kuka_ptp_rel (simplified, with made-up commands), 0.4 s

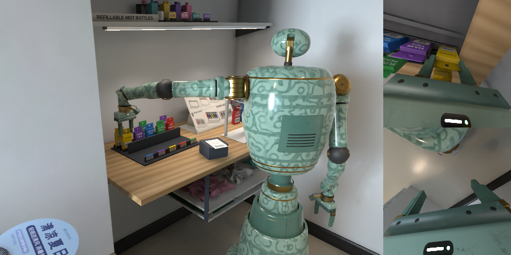R joints -18 -1 17 61 22 -43 66, 87 -311 468, 0 0 -100, 98 18 0, 110. L joints 84 86 -97 42 131 -90 23, 292 772 931, 0 1 -100, -66 75 0, 54. Torso joints 338. Base. Camera -1273 557 1500, 94 -8 -33, -9 -100 1

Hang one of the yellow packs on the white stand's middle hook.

R: PTP_REL {A1 0.02, A2 -0.02, A3 0.01, A4 0.00, A5 -0.05, A6 -0.03, A7 0.04}
L: PTP_REL {A1 11.27, A2 2.32, A3 10.94, A4 2.88, A5 -6.32, A6 -21.15, A7 11.70}
L: GRIP(44.7)
